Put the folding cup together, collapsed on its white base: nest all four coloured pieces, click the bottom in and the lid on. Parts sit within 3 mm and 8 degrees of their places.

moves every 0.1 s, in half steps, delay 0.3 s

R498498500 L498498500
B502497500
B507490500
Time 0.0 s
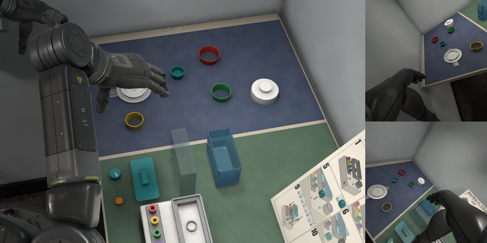C556 R477683388500600500586500552096t515488623i521606624m504606625r487607622l472604602e465662302 L417717455500600500414500448096t515512623i521394624m504394625r487393622l472396602e347728454

B514480500
B522470501
B528461501
B533454501
B537448501
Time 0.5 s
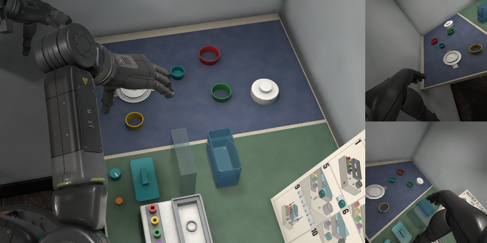C556 R481682386500600500585500552096t515488623i521606624m504606625r487607622l472604602e469662300 L421717453500600500414500448096t515512623i521394624m504394625r487393622l472396602e352728452

B540445501
B541444501
B540444501
B538448501
B535452501
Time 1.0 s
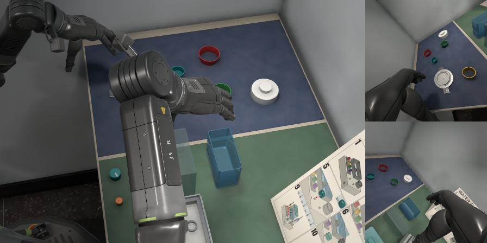C556 R511683374500600500585500552096t515488623i521606624m504606625r487607622l472604602e496662289 L451717441500600500415500448096t515512623i521394624m504394625r487393622l472396602e378728441

B530458501
B524465501
B517475500
B510486500
hold
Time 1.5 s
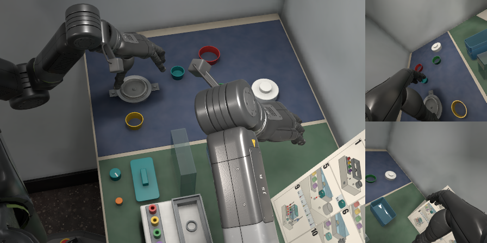C556 R540683363499600500585500552096t515488623i521606624m504606625r487607622l472604602e526662277 L480717429500600500415500448096t515512623i521394624m504394625r487393622l472396602e407728428

hold
hold
hold
hold
hold
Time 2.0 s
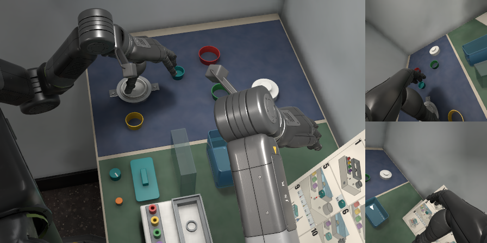C556 R544682361500600500585500553096t515488623i521606624m504606625r487607622l472604602e534662274 L484717427500600500415500448096t515512623i521394624m504394625r487393622l472396602e414728425

hold
hold
hold
hold
Li501500500r500505501
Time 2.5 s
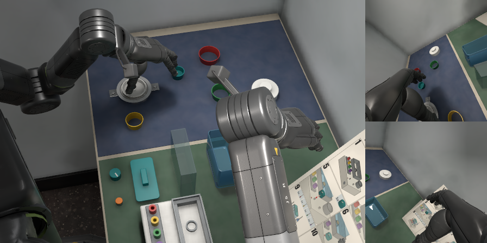C556 R545683360500600500585500553096t515488623i521606624m504606625r487607622l472604602e533662274 L485717426500600500415500448096t515512623i521394624m504394625r487393622l472396602e415728425

Lm501500500r500528499l501515506
Li502500500m502500500r501560478l505546502
Lr502560452l507564478
Lr504537447l506549454
Ll503522458
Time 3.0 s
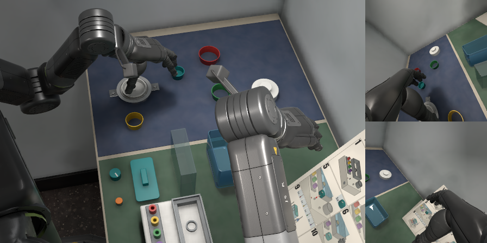C556 R545683360500600500585500552096t515488623i521606624m504606625r487607622l472604602e533662274 L485717426500600500415500448096t515512623i522395624m504394625r487410622l472403606e415728425

Ll500501478
Lr500499497l500499493
L503500508500502500500t500496501i501507501m500504500r500500499l501499496
L516502524500506500500t500490501i501513501m500510500
L532506545500508500500t500489501i500507501m500512500
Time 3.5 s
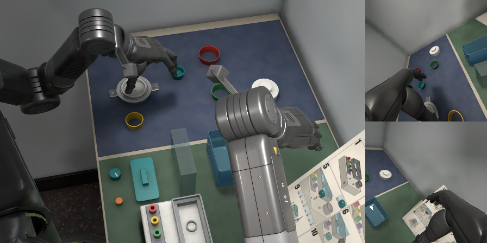C556 R545683360500600500585500553096t515488623i521606624m504606625r487607622l472604602e533662274 L485717426500600500415500448096t515512623i523394624m506394625r490460567l478462563e415728425

L548510565500510500500t500494500i500505500m500505500
L558512577500510500500t500495500i500502500m500505500
L565514584500512498500t500489501i500507500m500505500r500499499l500500499
L567514586500512498500t500498500i500500499m500501500l501500500
L568516588502512498500i500500499m500501500l501500500
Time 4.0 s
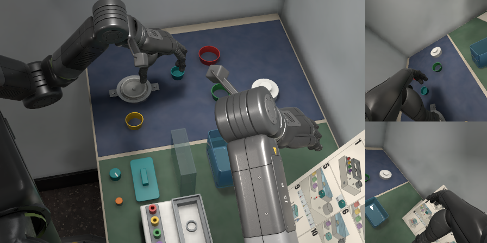C556 R545683360500600500585500553096t515488623i521606624m504606625r487607622l472604602e533662274 L492719436499600500412499453082t515502624i524405626m506404625r490460566l479461560e416726428

L568516590502510498500i500498500l500500501
L566518588502510498500
L563524583502510498500
L555538572502512498500
L544550557502512498500r500500501
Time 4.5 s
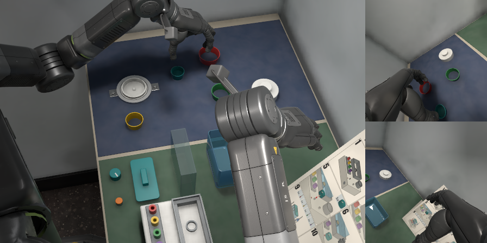C556 R545683360500600500585500552096t515488623i521606624m504606625r487607622l472604602e533662274 L509723458499600500408499462077t515499624i524407625m506407625r490459566l479461560e423719435

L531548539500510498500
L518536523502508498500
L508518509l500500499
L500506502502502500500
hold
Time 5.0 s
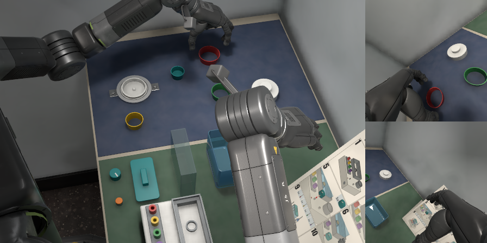C556 R545683361500600500585500553096t515488623i521606624m504606625r487607622l472604602e533662274 L521734473500600499404499470077t515499624i524407625m506407625r490459566l479461560e430712439

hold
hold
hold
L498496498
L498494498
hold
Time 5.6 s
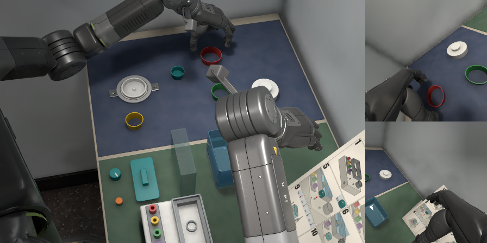C556 R545683360500600500585500552096t515488623i521606624m504606625r487607622l472604602e533662274 L521735474500600500404500472077t515499624i524407625m506407625r490459566l478461559e430711439

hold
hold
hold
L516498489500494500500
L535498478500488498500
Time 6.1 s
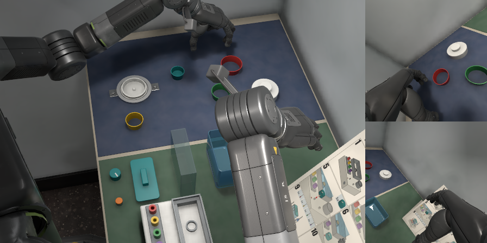C556 R545683360500600500585500552096t515488623i521606624m504606625r487607622l472604602e533662274 L521735474500600500404500472077t515499624i524407625m506407625r490459566l478461559e430711439

L555498464500484498500
L560500461500484500500
L557500464500484500500e545482480
L542500473500484500500e529482491
L522498486e514488500
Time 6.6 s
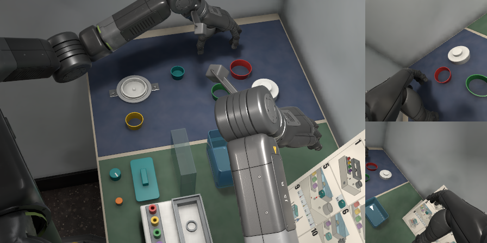C556 R545683361500600500585500553096t515488623i521606624m504606625r487607622l472604602e533662274 L527735470500600500406500466077t515499624i524407625m506407625r490459566l478461559e435711436

Le506494499
hold
L498498498
L498498498
L505498495500496500500
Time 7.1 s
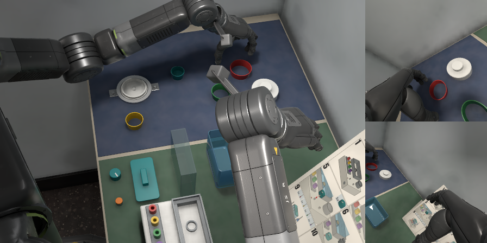C556 R545683360500600500585500553096t515488623i521606624m504606625r487607622l472604602e533662274 L537735465500600500410500456077t515499624i524407625m506407625r490459566l478461559e442707434

L514498489500492500500
L526498483502488500500
L526498483502488500500
L520498486502490500500
L509498492500494498500
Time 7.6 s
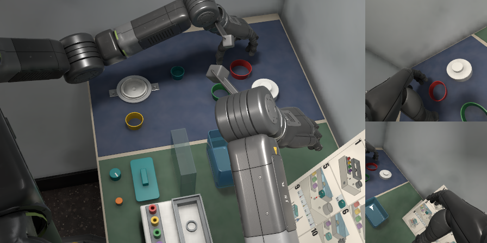C556 R545683360500600500585500553096t515488623i521606624m504606625r487607622l472604602e533662274 L538735464500600500411500454077t515499624i524407625m506407625r490459566l478461559e443707432

L500498498
hold
hold
hold
hold
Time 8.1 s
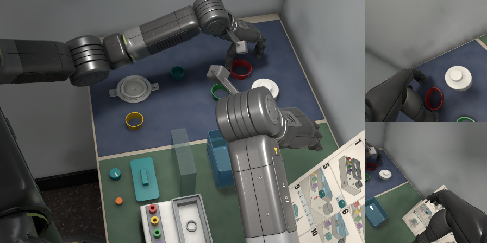C556 R545683360500600500585500553096t515488623i521606624m504606625r487607622l472604602e533662274 L542736461500600500415500448077t515499624i524407625m506407625r490459566l478461559e447706430

hold
L496498503
hold
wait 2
L498514498500500502500t500496500i500503500m500503500
L500530498t500494500i500505500m500505500
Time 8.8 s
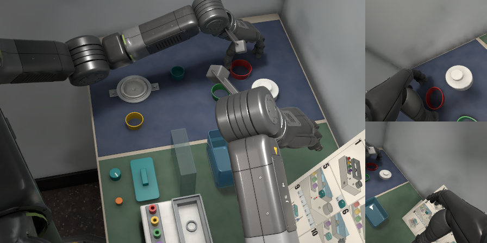C556 R545683360500600500585500553096t515488623i521606624m504606625r487607622l472604602e533662274 L542736462501600500414501448077t515499624i524407625m506407625r490459566l478461559e447706430

L500538498t500494500
L498530500t500494500i500505500m500505500
L498520500t500495500i500505500m501505500
L498512498t500495500i500505500m501505500
L498506498t500495500i500505500m500505500
Lt500496500i500505500m500505500
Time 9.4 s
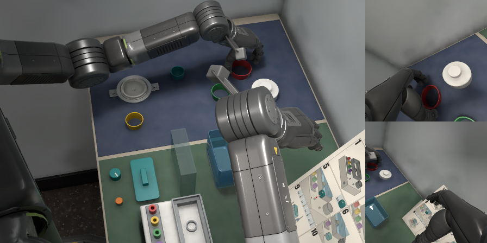C556 R545683360500600500585500552096t515488623i521606624m504606625r487607622l472604602e533662274 L542742461499600500414500448066t515493624i524412625m506412625r490459566l478461559e446707429

Lt500496500i500505500m500505500
Lt500501500i500505500m500501500
Lt500498500i500501500m500501500
Lt500493500i500501500m500502500r500500498l501500498
Lr500500497
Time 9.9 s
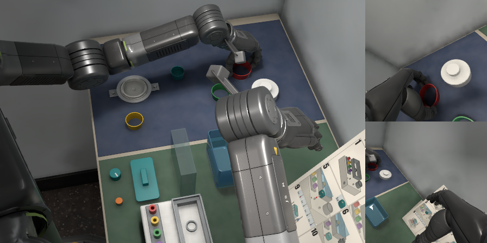C556 R545683360500600500585500553096t515488623i521606624m504606625r487607622l472604602e533662274 L542744461500600500414500448054t515488624i524420625m506420626r490459566l478461559e446707428

L496486499i500502500m500503499l501500497
L494464499i499503500m500504499r500500497
L481442497i499504500r500500497l500500498
L462428492500504500500l500499498e470496538
L435440487500506500500r500500497e447512544
L411462481498506500500e427530537
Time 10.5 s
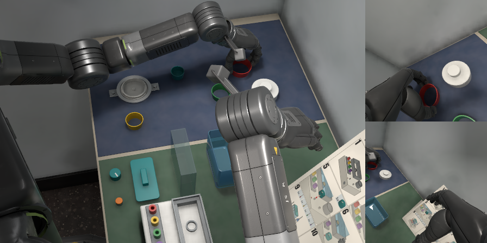C556 R545683360500600500585500553096t515488623i521606624m504606625r487607622l472604602e533662274 L542740461500600500414500448053t515487625i524420626m506419625r490460563l479461556e446707429

L394486475498506500500
L390494474498506500500r499499499l500499499
L390498474498508500500
L390500474
L390500474500506502500
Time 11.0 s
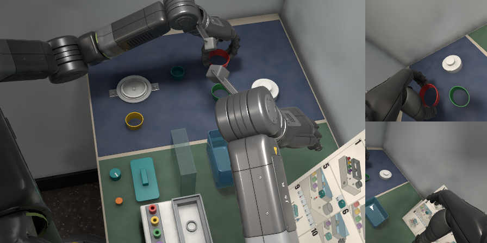C556 R545683360500600500585500553096t515488623i521606624m504606625r487607622l472604602e533662274 L523730457500600500412501452053t515487625i523420626m506420625r490460560l479460554e432712436

L390500474500506502500
L390500474498508502500
L390500472498508500500
L396504475498508500500
L403514476
